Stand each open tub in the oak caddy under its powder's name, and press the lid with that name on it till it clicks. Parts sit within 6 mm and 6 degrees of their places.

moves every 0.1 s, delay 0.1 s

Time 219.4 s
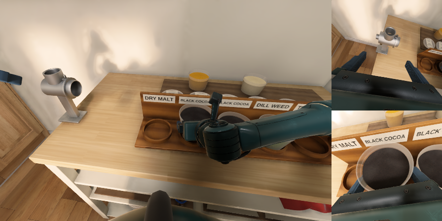C541 R525590338497560580600500504100e600545301 L402541326508571570599500489110e367556245 E498541

R499517500
R500509499500499500500e499501500
R500504499500499500510
hold
hold
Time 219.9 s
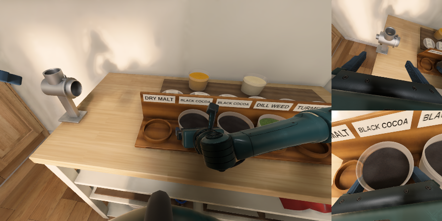C541 R525597338496560580600500505107e600549301 L402541326508571570599500489110e367556245 E498541

hold
hold
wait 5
R500493491
R501484482499500500500
R501473477493501500500
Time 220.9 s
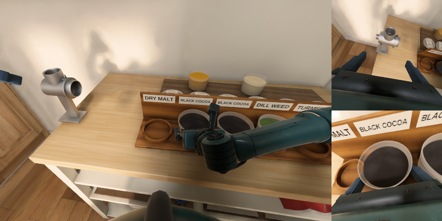C541 R525594335496560580600500505110e600548301 L402541326508571570599500489110e367556245 E498541

R502465478489501499500
R502458496497501499500e501474501
R503454516507503500500e500474500
R505460533508505500500e503478498
R507468543504506500500
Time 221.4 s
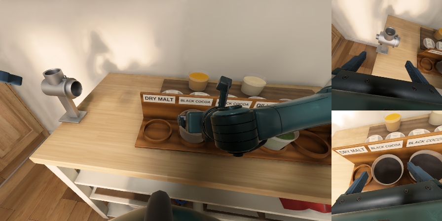C541 R526574334499562579600500501110e600538301 L402541326508571570599500489110e367556245 E498541

R508477548501508500500
R508484551501508500500
R507493552501508500500
R508499553500508500500e488499508
R508501554500508500500e486499509
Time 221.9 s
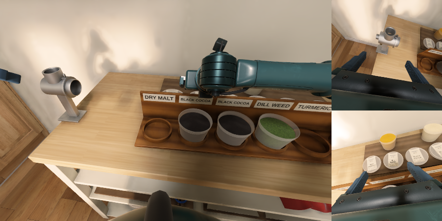C541 R531563361511561579599500486110e599532302 L402540326508571570599500489110e367555245 E498541

R508502553501508500500e483501510
R507504553501508500500e477502512
R507508551501507499500
R506522543500506499500
R505536534500505500500
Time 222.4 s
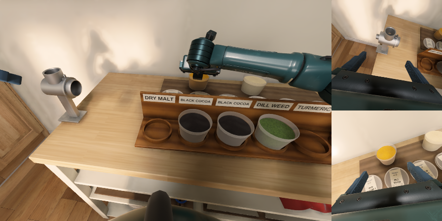C541 R535566390523561576596500472110e588533308 L402540326508571570599500489110e367556245 E498541

R505535526
R506527521
R504516513
R501508505
hold
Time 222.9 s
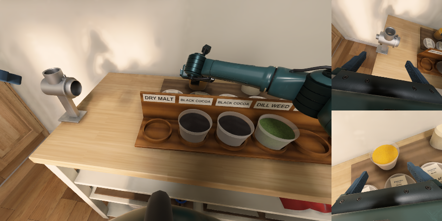C541 R538580401525561575595500469110e581541311 L402540326508571570599500489110e367556245 E498541

hold
hold
hold
R502506507
R504512516
R505519524
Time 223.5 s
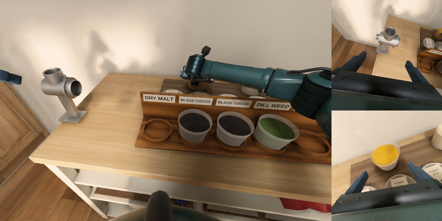C541 R539582403525561576595500469110e580542311 L402540326508571570599500489110e367556245 E498541

R507522529
R508522529
R508520527
R506517522501500500500
R505514517
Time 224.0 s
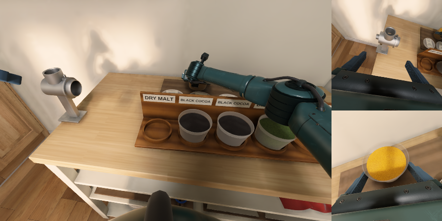C541 R543593418525561575595500469110e569548313 L402540326508571570599500489110e367556245 E498541

R503509511
R502503505
hold
hold
R500500500500500500480
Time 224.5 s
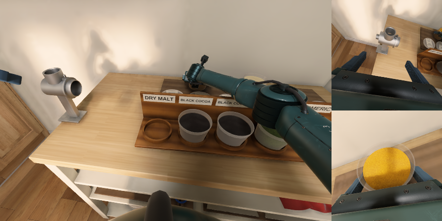C541 R544596422525560576595500469110e563551314 L402540326508571570599500489110e367556245 E498541

hold
hold
hold
hold
hold
R500492500
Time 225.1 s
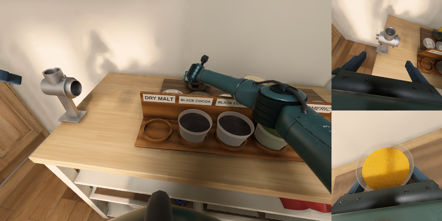C541 R544596422525560576595500469100e563551314 L402540326508571570599500489110e367556245 E498541

R500482500
R500469501
R499461500
R500457500
R501459500
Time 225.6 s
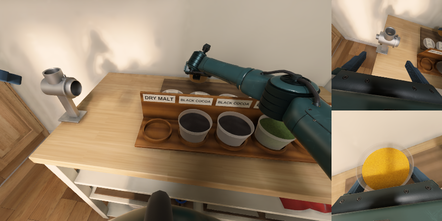C541 R544583422525560576595500469100e565545314 L402540326508571570599500489110e367556245 E498541

R501467500
R499478500
R499488500
R499496500
R500499500
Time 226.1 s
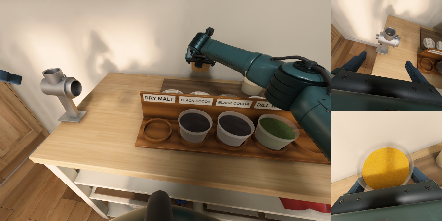C541 R544570422525560576595500469100e566538314 L402540326508571570599500489110e367556245 E498541

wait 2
B500495493
B499487482
B498479471
B497474464
B497472461
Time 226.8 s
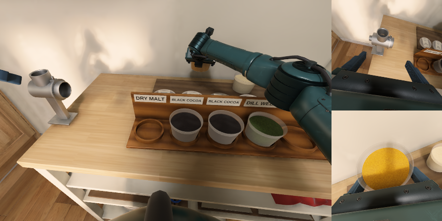C541 R544570422525560576595500469100e566538314 L402540326508571570599500488110e367556245 E498541

B497474463
B497480470
B498487481
hold
hold
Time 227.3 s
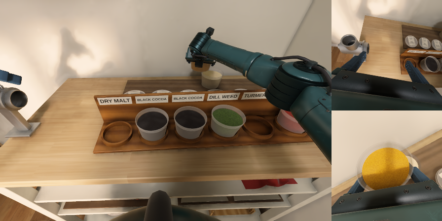C541 R544570422525560576595500469100e566538314 L402540326508571570599500489110e367556245 E498541

hold
hold
hold
hold
hold
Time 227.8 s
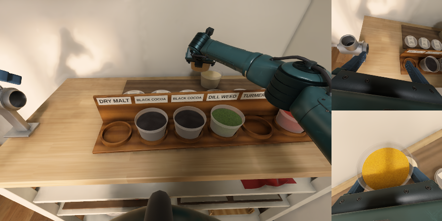C541 R544570422525560576595500469100e566538314 L402540326508571570599500489110e367556245 E498541

R505497491
R510494481500499500500
R517491470500498500500
R521489462500497500500
R524488458500497500500
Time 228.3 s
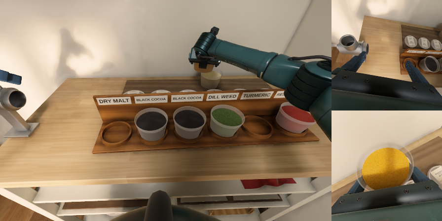C541 R548568414524560576596500470100e578537312 L402540326508571570599500489110e367556245 E498541

R525488457500497500500
R524488457500497500500
R524488457499497500500
R524489456499497500500
R524491456500497500500e537495465
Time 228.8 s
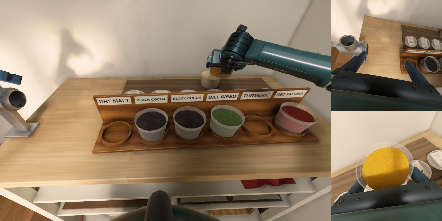C541 R560562391519560578597500476100e605535298 L402540326508571570599500488110e367556245 E498541

R524494456500497500500
R524497456500497500500
R525498456500497500500
R525499455499496500500
R524499456499496501500
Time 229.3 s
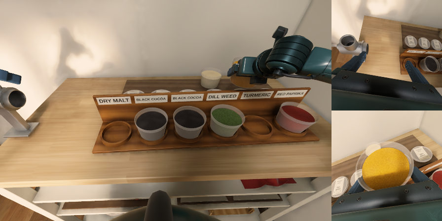C541 R573559367514560579598500482100e623535277 L402540326508571570599500489110e367555245 E498541

R524500456500497500500
R523509459500497500500
R520519463500497500500
R514533475
R507542488500499500500
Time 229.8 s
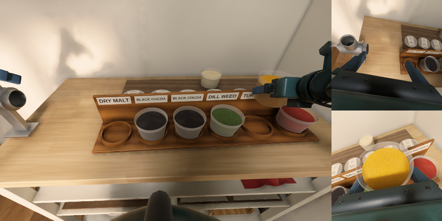C541 R585563344509560579599500489100e633538248 L402540326508571570599500489110e367555245 E498541

R503540498
R501531502
R500518502
hold
R499500500
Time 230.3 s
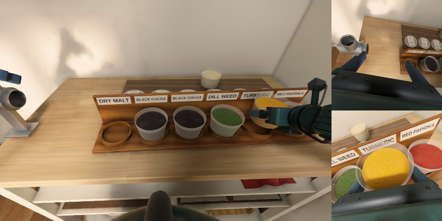C541 R587581342508560579599500490100e634540244 L402540326508571570599500489110e367555245 E498541

hold
hold
hold
R500507505
R500515510
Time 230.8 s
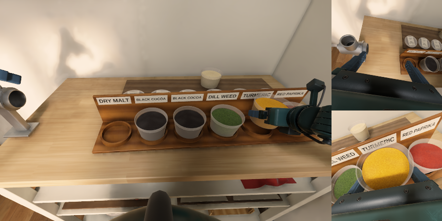C541 R587582343508560579599500490100e634540245 L402540326508571570599500489110e367555245 E498541

R500522509
R500525504
R500523501
R499517500
R500509500
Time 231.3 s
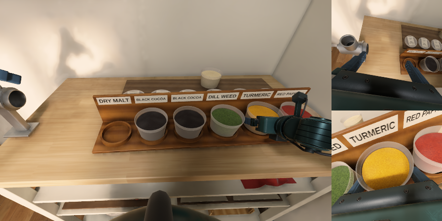C541 R587594346508560579599500490100e633542250 L402540326508571570599500489110e367555245 E498541

R500504500500500500510
hold
hold
R500500499
hold
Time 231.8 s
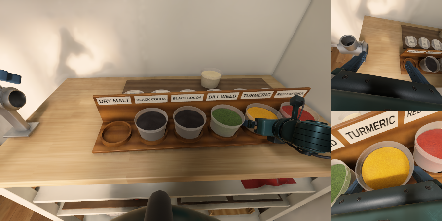C541 R587596346508560579599500490110e633543251 L402540326508571570599500489110e367555245 E498541

hold
hold
R499493491
R498485482
R498472478
R498462480
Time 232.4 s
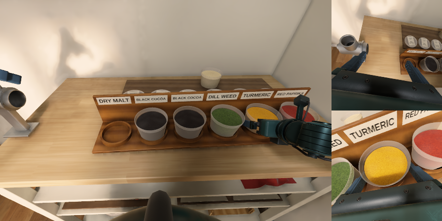C541 R587593342508560579599500490110e634541247 L402540326508571570599500489110e367555245 E498541

R496457495500499500500
R494457514500498500500
R490463531499496500500
R486470540500495500500e494495540 Le500501500
R484478546500495500500
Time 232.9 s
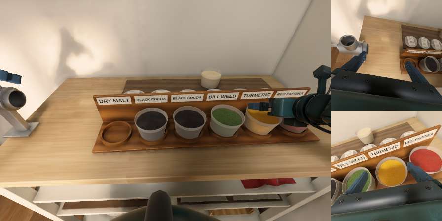C541 R584571344506560579600500493110e634539247 L402540326508571570599500489110e367555245 E498541

R483484549500494500500
R483494550500494500500
R483498551501494500500
R482501550501494500500
R482502550501494500500e478496537
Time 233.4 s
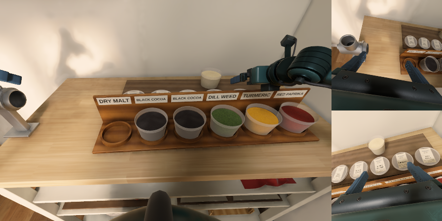C541 R575564370497561579600500504110e626537271 L402540326508571570599500489110e367556245 E498541

R482503550500493500500e475497537
R484506548500494500500e474501534
R487522538500496500500
R492537526501497500500
R496537520
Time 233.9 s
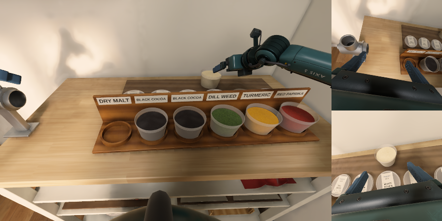C541 R566568396488561578599500515110e613537290 L402540326508571570599500489110e367555245 E498541

R497529518
R498517512
R499507505
hold
R500501500
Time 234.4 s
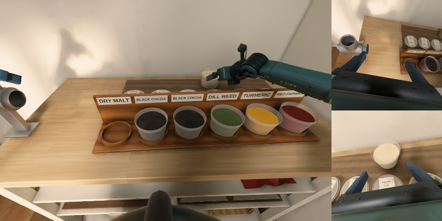C541 R564580404487560579599500516110e608543296 L402540326508571570599500489110e367555245 E498541

hold
hold
hold
R499505508
R498511517
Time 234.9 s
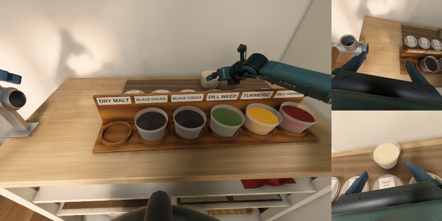C541 R564580404487560579599500516110e608543296 L402540326508571570599500489110e367555245 E498541

R496517527
R495520532
R495522531
R495521528500500500500
R496518524
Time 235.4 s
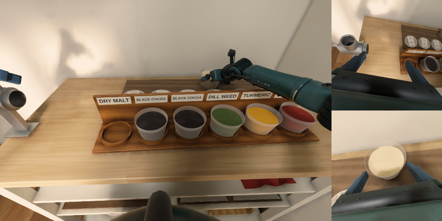C541 R562590419487560579599500516110e594548305 L402540326508571570599500489110e367555245 E498541

R497513519
R498508512
R499504505
hold
hold
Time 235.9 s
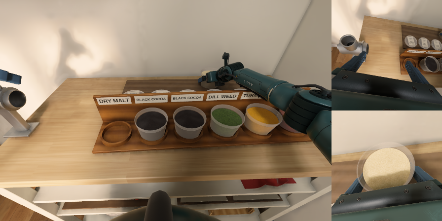C541 R561596426487560579599500516110e581552310 L402540326508571570599500489110e367555245 E498541

hold
R500500501500500500480
hold
R500500500
hold
hold
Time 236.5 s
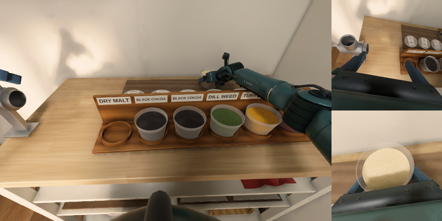C541 R561596427487560579599500516101e580552310 L402540326508571570599500489110e367555245 E498541

hold
R500489500
R500476500
R500458500
R499449498
R492449493
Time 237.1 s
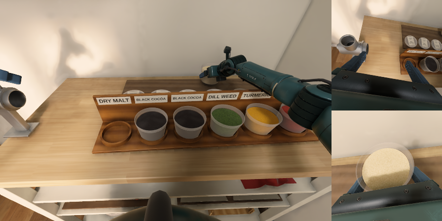C541 R561586426487561578599500516101e583547310 L402540326508571570599500489110e367555245 E498541

R483456485e514473495
R472469475
R464482467
R460490465500499500500
R460491465
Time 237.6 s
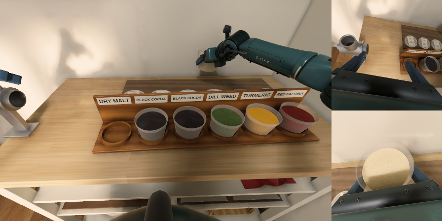C541 R549567416487560579599500516101e591535307 L402540326508571570599500489110e367556245 E498541

R460491464
R460491464
R460492465
R459491465500499500500
R459490465e489490504
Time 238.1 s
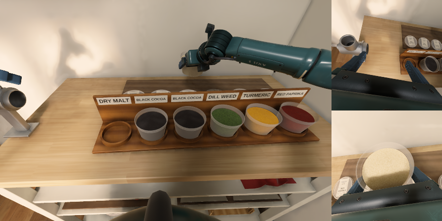C541 R527563397487561578599500517101e592532306 L402540326508571570599500489110e367556245 E498541

R459491465e484489506
R460493465500499500500e481492507
R459495464e480494507
R459496464e475494508
R459497464501499501500e472495508
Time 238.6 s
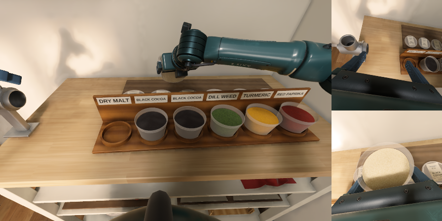C541 R505559378486561578598500518101e583527309 L402540326508571570599500489110e367555245 E498541

R460498464e471494507
R460500464500499500500e467493506
R460499464
R460500464
R459499464500499500500
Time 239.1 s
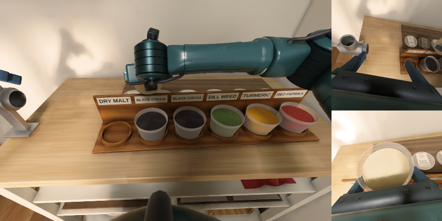C541 R483558358485560578598500519101e566524313 L402540326508571570599500489110e367556245 E498541

R460501465
R461508465
R464518468
R471530475501499500500
R479540483
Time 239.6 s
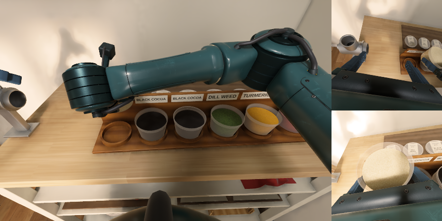C541 R461563339484561578598500520101e543525312 L402540326508571570599500489110e367555245 E498541

R489539493500499501500
R496532500
R500519503e498507500
hold
R500500500
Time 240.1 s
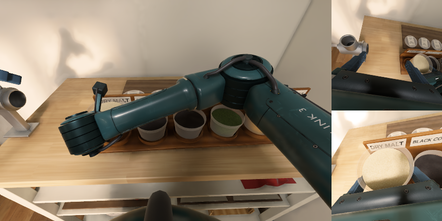C541 R455581336483560578598500521101e536534312 L402540326508571570599500489110e367555245 E498541

hold
hold
hold
R500508503
R499517507
R499524506
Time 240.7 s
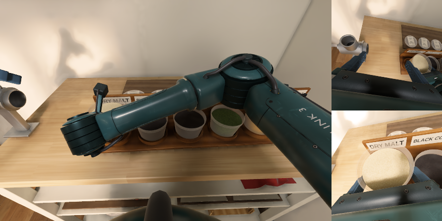C541 R455582337483560578598500521101e536535312 L402540326508571570599500489110e367555245 E498541

R499527503
R499523501
R500517500
R500509499
R500504499500500500510
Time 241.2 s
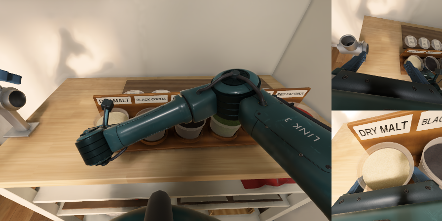C541 R455595339483560578598500521101e534542312 L402540326508571570599500489110e367555245 E498541

hold
hold
hold
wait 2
R502494492
R504485484
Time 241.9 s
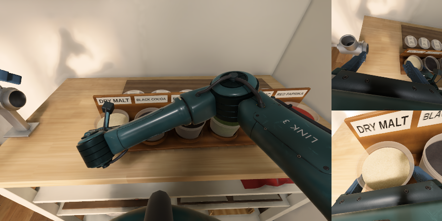C541 R455596339483560578598500521110e534542312 L402540326508571570599500489110e367555245 E498541

R505474479
R506466479
R510461490498501499500e510476502
R517462504496502499500
R528471516494502499500
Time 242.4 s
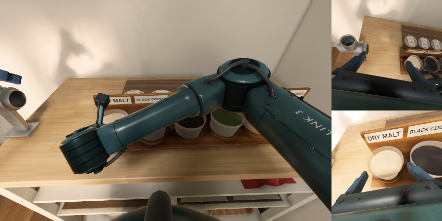C541 R458582330483561577598500521110e537534312 L402540326508571570599500489110e367556245 E498541

R538481522492502499500
R542485525491503499500
R542487524490503499500
R542487524490503499500
R542487524491503499500
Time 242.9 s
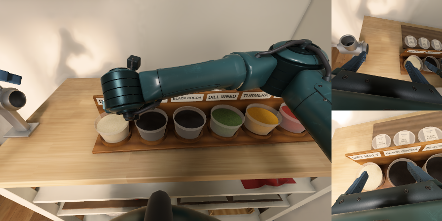C541 R478570340488572568599502516110e559529314 L402540326508571570599500489110e367556245 E498541

R542488524491503499500
R543490524490503499500
R543494524490503498500
R544498524490503498500e528498491
R544500524490503499500
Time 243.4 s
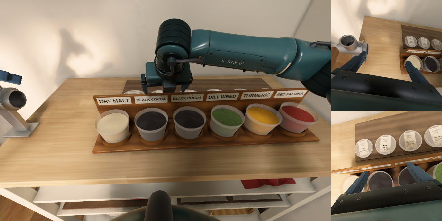C541 R502564353492584554599502511110e579528311 L402540326508571570599500489110e367556245 E498541

R545501525490503499500
R544502524490502499500
R544502524490503499500
R544502524490503498500
R544504524490503498500
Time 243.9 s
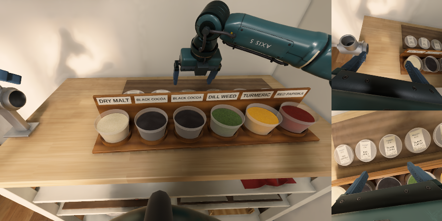C541 R526564367495593537600503506110e590529307 L402540326508571570599500489110e367555245 E498541

R543510524491503499500
R542517523491503499500
R540522521491502499500
R536526519492502499500
R530534515494502499500
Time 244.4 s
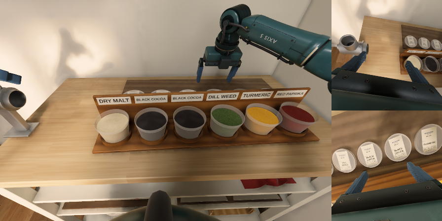C541 R550571379498598519600501501110e590532307 L402540326508571570599500489110e367555245 E498541

R522540510496502499500
R512538503498501499500
R504531499
R500518498
R499507499
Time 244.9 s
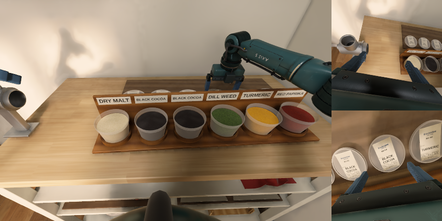C541 R560590383500599512600500498110e589540308 L402540326508571570599500489110e367555245 E498541

hold
R500501500
hold
R500500500
hold
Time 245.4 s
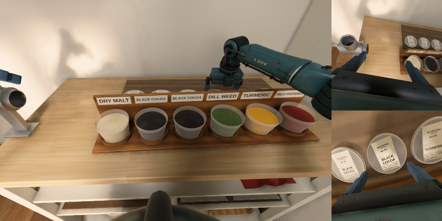C541 R560592383500599512600500498110e589541308 L402540326508571570599500489110e367555245 E498541

hold
R502507497
R504514495
R505516498
R504513502
R501508503
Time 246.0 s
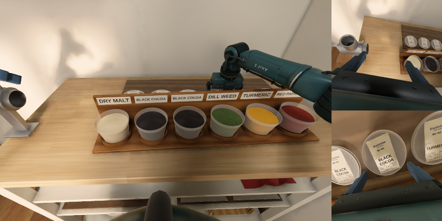C541 R561597382500599512600500498110e591543307 L402540326508571570599500489110e367555245 E498541

R500503502
hold
hold
R500500500500500500495
hold
hold
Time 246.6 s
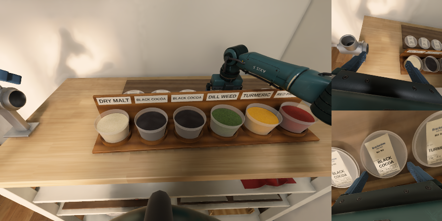C541 R562599383500599512600500498108e590544307 L402540326508571570599500489110e367555245 E498541

hold
hold
hold
R500500500500500500490
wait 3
R500494500
